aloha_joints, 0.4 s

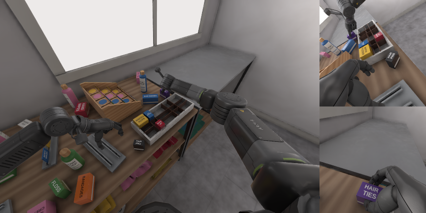R joints 79 24 -83 52 -144 61 -65, 750 -249 64, 44 24 -87, 48 -88 0, 37, tips 15 22 124, 23 73 125, 6 73 125, -10 40 62, -21 39 56. L joints 59 47 -59 113 75 -65 4, 433 101 83, -11 -7 -99, -57 82 1, 77, tips 15 -1 124, 24 -93 125, 7 -92 125, -10 -41 66, -21 -39 60. Torso joints 265. Base. Head -15 40. Camera 107 -22 559, 69 -20 -69, -27 -96 2
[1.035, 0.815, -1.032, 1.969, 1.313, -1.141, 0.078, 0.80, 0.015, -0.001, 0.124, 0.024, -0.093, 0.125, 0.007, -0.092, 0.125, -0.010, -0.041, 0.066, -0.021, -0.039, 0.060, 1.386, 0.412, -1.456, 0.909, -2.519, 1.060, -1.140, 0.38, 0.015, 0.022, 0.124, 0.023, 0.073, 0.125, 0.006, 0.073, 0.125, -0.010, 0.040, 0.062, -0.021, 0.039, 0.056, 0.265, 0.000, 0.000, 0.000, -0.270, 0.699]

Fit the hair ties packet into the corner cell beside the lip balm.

[1.034, 0.815, -1.032, 1.970, 1.312, -1.141, 0.078, 0.80, 0.015, -0.001, 0.124, 0.024, -0.093, 0.125, 0.007, -0.093, 0.125, -0.010, -0.041, 0.065, -0.021, -0.039, 0.060, 1.465, 0.561, -1.420, 1.116, -2.364, 1.025, -1.397, 0.22, 0.016, 0.032, 0.122, 0.023, 0.066, 0.125, 0.006, 0.067, 0.124, -0.010, 0.040, 0.058, -0.021, 0.039, 0.053, 0.265, 0.000, 0.000, 0.000, -0.269, 0.699]
